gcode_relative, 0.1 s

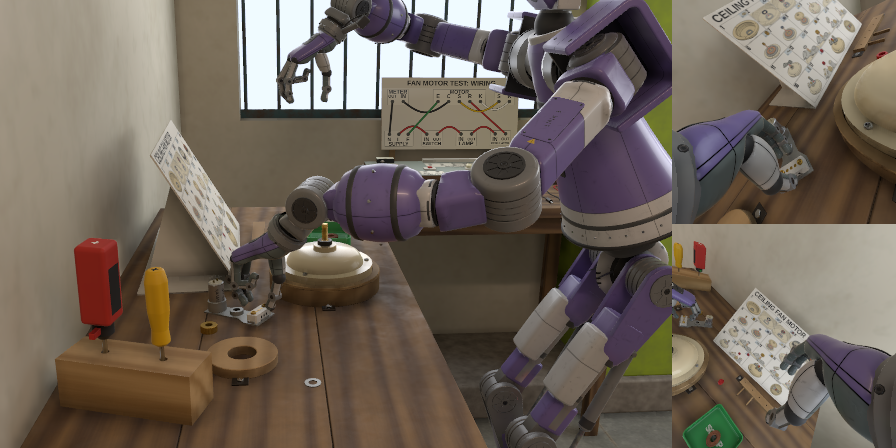R 524 -232 332, 0 0 -100, 97 26 1, 62, tips 15 8 124, 24 85 125, 6 85 125, -10 40 66. L 625 201 40, 4 -3 -100, -85 52 -5, 32, tips 15 -23 124, 24 -70 126, 6 -70 125, -10 -40 66. Base. Camera 586 1306 509, -8 -95 -29, -100 8 1

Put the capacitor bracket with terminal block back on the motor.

T1 G91 G1 X0.0 Y0.0 Z0.0 A0.0 B0.0 C0.0 S62.2
T2 G91 G1 X0.0 Y-0.2 Z-4.9 A0.0 B0.0 C0.0 S31.6
